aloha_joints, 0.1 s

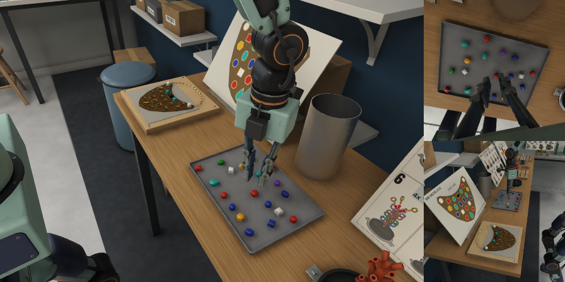R joints 5 37 -9 111 10 32 -44, 478 -94 63, 0 0 -100, 41 -91 0, 21. Torso joints 400. Base. Camera 163 -380 489, 44 64 -63, 83 -56 2
[0.079, 0.651, -0.156, 1.940, 0.177, 0.565, -0.771, 0.15, 0.400, 0.000, 0.000, 0.000]

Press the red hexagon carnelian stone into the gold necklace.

[0.103, 0.676, -0.146, 1.940, 0.185, 0.535, -0.788, 0.15, 0.400, 0.000, 0.000, 0.000]
